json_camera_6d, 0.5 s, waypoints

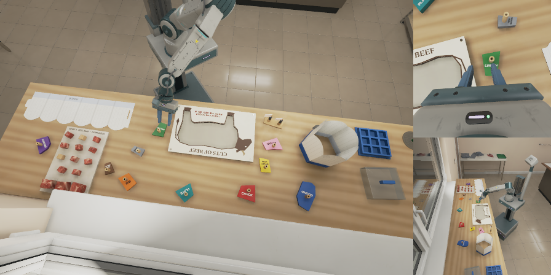R -210 -79 972, -17 78 60, -95 -29 10, 40. Base. Camera 1827, 0 -34 -94
{"arm": {"position": [-0.210, -0.079, 0.972], "rotation": [-0.250, 0.554, -0.794, -0.953, -0.288, 0.099], "gripper": 0.040}, "base": [0.000, 0.000, 0.000]}

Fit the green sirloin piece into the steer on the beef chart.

{"arm": {"position": [-0.231, -0.090, 0.979], "rotation": [-0.254, 0.555, -0.792, -0.951, -0.294, 0.099], "gripper": 0.040}, "base": [0.000, 0.000, 0.000]}
